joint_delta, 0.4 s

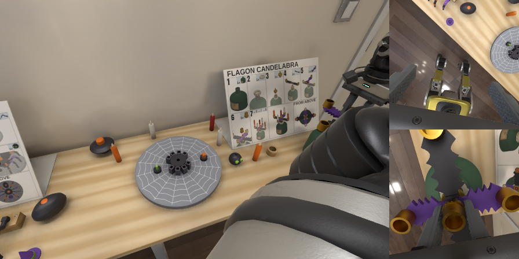R joints 102 125 -91 69 -100 95 61, 44 -729 972, 0 0 -100, 89 -46 0, 31. L joints 151 11 -122 72 -31 99 -132, 399 64 1299, 0 0 -100, 0 -100 0, 110. Torso joints 436. Base. Head -48 41. Camera 96 -63 1317, 50 -56 -66, -74 -67 0

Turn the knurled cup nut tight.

R536499499496473519999489 L499500499503499497501500 T502 B500500500
